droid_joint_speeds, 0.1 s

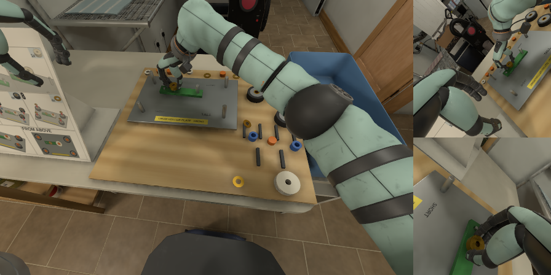R joints 102 7 -49 47 101 -80 3, 605 178 61, 0 0 -100, 27 96 0, 20, tips 13 21 105, 18 54 106, 3 54 105. L joints 106 115 -51 131 134 -92 67, 418 299 243, 0 0 -100, -98 17 0, 42, tips 12 -12 104, 17 -66 105, 3 -67 105. Torso joints 125. Base. Head 7 42. Camera 224 13 392, 51 9 -85, 12 -99 -3

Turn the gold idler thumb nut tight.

[0.22, 0.23, -0.77, 0.73, -0.95, 0.03, 2.93, 0.93, -0.001, 0.012, -0.005, 0.000, 0.000, 0.000, 0.000, 0.000, 0.000, 0.00, 0.01, 0.00, 0.01, 0.00, 0.01, -0.01, 0.47, 0.000, 0.000, 0.000, 0.000, 0.000, 0.000, 0.000, 0.000, 0.000, 0.002, 0.000, 0.000, 0.00, 0.00, 0.00]
